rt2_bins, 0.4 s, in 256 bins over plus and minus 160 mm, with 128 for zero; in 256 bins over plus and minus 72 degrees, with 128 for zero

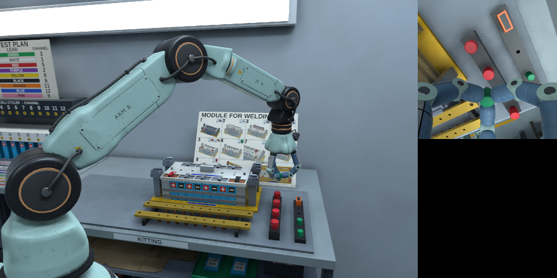R 452 -423 133, 0 0 -100, -87 -50 0, 10, tips 0 -13 132, 11 6 132, -12 7 132. Base. Camera -453 -438 526, 93 25 -28, 25 -97 -3

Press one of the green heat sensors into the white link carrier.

0 145 212 151 128 128 128 255 128 130 126 125 126 124 131 126 123 128 128 128
